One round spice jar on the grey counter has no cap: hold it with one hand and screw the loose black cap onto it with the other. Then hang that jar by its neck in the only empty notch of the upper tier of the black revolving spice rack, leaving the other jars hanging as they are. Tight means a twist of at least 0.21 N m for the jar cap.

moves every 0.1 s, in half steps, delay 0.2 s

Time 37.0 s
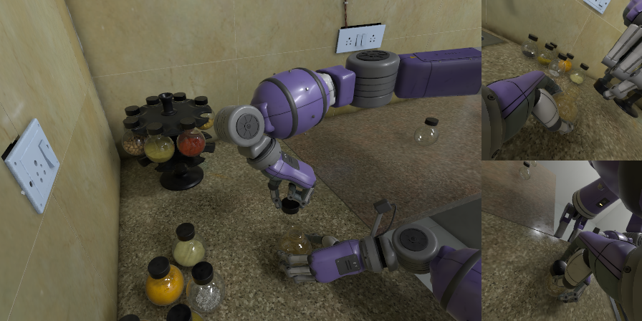C534 R523601354500600500600500503020t515522624i515569625m507544563r490542556e561544382 L525623345447550568579500561063t515491624i521414625m504413625r488418621e613589268

R502504486498492499500
hold
hold
hold
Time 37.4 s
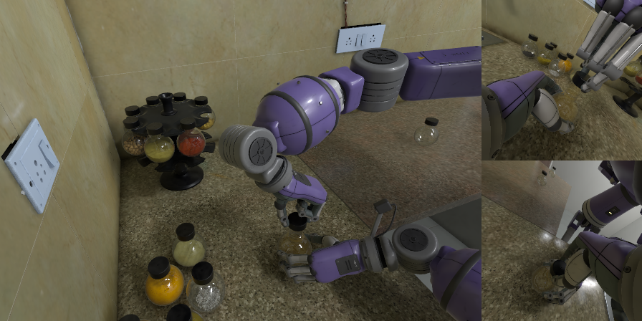C534 R525603346500600500598500521021t516522624i515569625m506545563r490543556e560543375 L525623345447550568579500561063t516491624i521414625m504413625r488418621e613590268

hold
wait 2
R501508498
R500516496
R500518496e499502491
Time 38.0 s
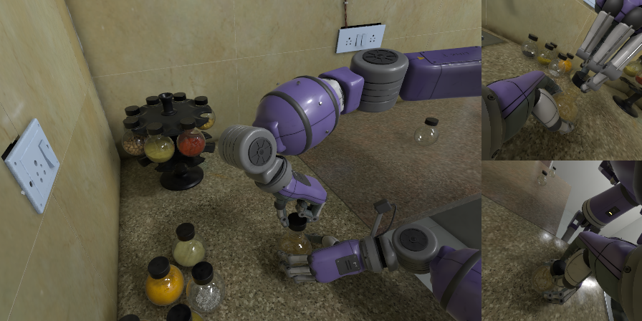C534 R525603346500600500598500520021t516522624i515569625m506545563r490543556e560543375 L525623345447550568579500561063t516491624i521414625m504413625r488418621e613590268

R501518498e499498493
R500516500
R500512500
R500510500
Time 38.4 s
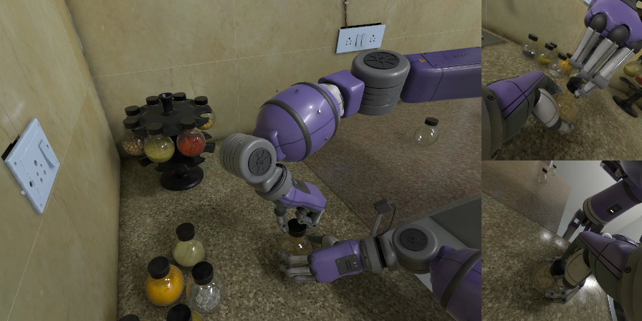C534 R525607345500600500598500520021t516522624i515569625m506545563r490543556e560544374 L525623345447550568579500561063t516491624i521414625m504413625r488418621e613590268

R500508500
R500506500
hold
hold
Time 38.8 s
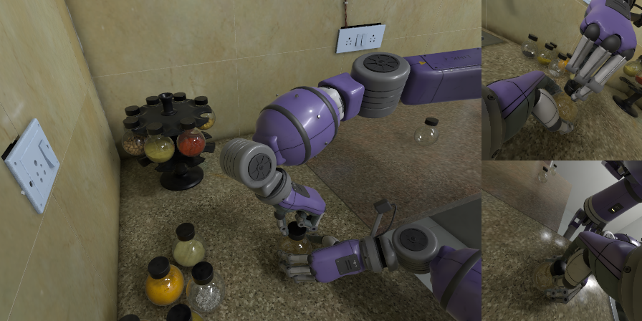C534 R525609345500600500598500520021t516522624i515569625m506545563r490543556e560544373 L525623346447550568579500561063t515491624i521414625m504413625r487418621e613590268

R499504502502524501500
R500504500502550501500
R499504502500576500500
R500504500499590502500
R499504502499598502500 Lt503476497r501503500
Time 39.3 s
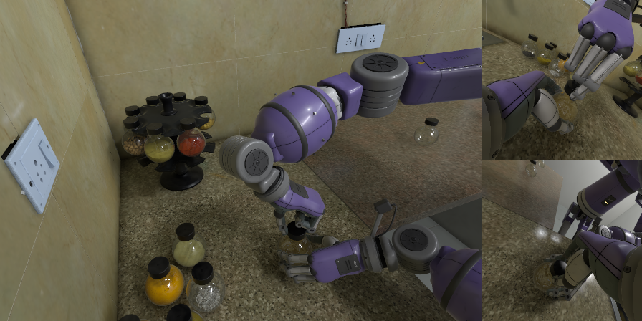C534 R525609345500600501600500496021t515522624i515569625m506545563r490543556e561545378 L525623345447550568579500561063t515491624i521414625m504413625r487418621e613590268

R499504502498600499500
R497504501498602499500
R500504500498598499500
R500504500497602501500e546486594
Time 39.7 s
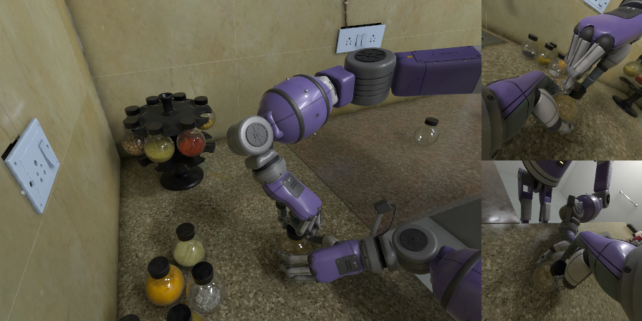C534 R525609345500600501573501431021t515522624i515569625m506545563r490543556e566546397 L525623346447550569579500561063t515491624i522414625m504413625r488418622e613590268

R499504502499602502500
R501504503498602499500
R502504501497596501500
R500504500497584501500e530472538
